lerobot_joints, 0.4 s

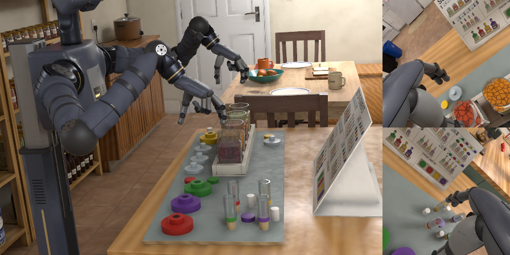R joints 58 58 -32 118 60 -98 40, 519 -297 267, 0 0 -100, 100 0 0, 96, tips 15 -12 123, 23 106 124, 6 106 125, -10 40 67, -21 39 60. L joints 78 41 -56 110 58 -97 51, 560 167 283, 0 0 -100, -100 8 0, 74, tips 15 -2 124, 24 -89 125, 6 -92 125, -10 -40 66, -21 -38 60. Torso joints 674. Base. Camera 753 -1741 669, -17 95 -28, 98 16 -8
{"right_j1.pos": 57.8, "right_j2.pos": 57.7, "right_j3.pos": -31.8, "right_j4.pos": 117.5, "right_j5.pos": 60.1, "right_j6.pos": -97.5, "right_j7.pos": 40.3, "right_grip.pos": 100, "right_thumb_x.pos": 15.0, "right_thumb_y.pos": -12.3, "right_thumb_z.pos": 123.0, "right_index_x.pos": 23.2, "right_index_y.pos": 105.5, "right_index_z.pos": 124.3, "right_middle_x.pos": 6.1, "right_middle_y.pos": 106.3, "right_middle_z.pos": 125.3, "right_ring_x.pos": -9.7, "right_ring_y.pos": 40.0, "right_ring_z.pos": 66.5, "right_little_x.pos": -21.0, "right_little_y.pos": 38.8, "right_little_z.pos": 59.5, "left_j1.pos": 78.3, "left_j2.pos": 41.5, "left_j3.pos": -55.7, "left_j4.pos": 109.8, "left_j5.pos": 58.1, "left_j6.pos": -96.7, "left_j7.pos": 51.3, "left_grip.pos": 77, "left_thumb_x.pos": 15.3, "left_thumb_y.pos": -1.5, "left_thumb_z.pos": 124.4, "left_index_x.pos": 23.7, "left_index_y.pos": -88.5, "left_index_z.pos": 125.2, "left_middle_x.pos": 5.9, "left_middle_y.pos": -92.4, "left_middle_z.pos": 125.3, "left_ring_x.pos": -9.7, "left_ring_y.pos": -40.3, "left_ring_z.pos": 66.2, "left_little_x.pos": -21.5, "left_little_y.pos": -38.5, "left_little_z.pos": 59.8, "t1.pos": 673.6, "forward.pos": 0.0, "left.pos": 0.0, "turn_left.pos": 0.0}

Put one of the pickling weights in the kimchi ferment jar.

{"right_j1.pos": 57.8, "right_j2.pos": 57.7, "right_j3.pos": -31.8, "right_j4.pos": 117.5, "right_j5.pos": 60.0, "right_j6.pos": -97.4, "right_j7.pos": 40.3, "right_grip.pos": 100, "right_thumb_x.pos": 14.9, "right_thumb_y.pos": -12.0, "right_thumb_z.pos": 123.1, "right_index_x.pos": 22.6, "right_index_y.pos": 105.6, "right_index_z.pos": 124.3, "right_middle_x.pos": 5.4, "right_middle_y.pos": 106.3, "right_middle_z.pos": 125.3, "right_ring_x.pos": -9.7, "right_ring_y.pos": 40.2, "right_ring_z.pos": 66.6, "right_little_x.pos": -20.9, "right_little_y.pos": 38.6, "right_little_z.pos": 59.7, "left_j1.pos": 64.2, "left_j2.pos": 55.1, "left_j3.pos": -53.6, "left_j4.pos": 126.3, "left_j5.pos": 62.2, "left_j6.pos": -82.4, "left_j7.pos": 40.4, "left_grip.pos": 41, "left_thumb_x.pos": 15.3, "left_thumb_y.pos": -20.6, "left_thumb_z.pos": 124.4, "left_index_x.pos": 23.8, "left_index_y.pos": -74.9, "left_index_z.pos": 125.4, "left_middle_x.pos": 5.9, "left_middle_y.pos": -72.2, "left_middle_z.pos": 125.3, "left_ring_x.pos": -9.7, "left_ring_y.pos": -40.5, "left_ring_z.pos": 66.1, "left_little_x.pos": -21.3, "left_little_y.pos": -38.5, "left_little_z.pos": 59.8, "t1.pos": 673.6, "forward.pos": 0.0, "left.pos": 0.0, "turn_left.pos": 0.0}
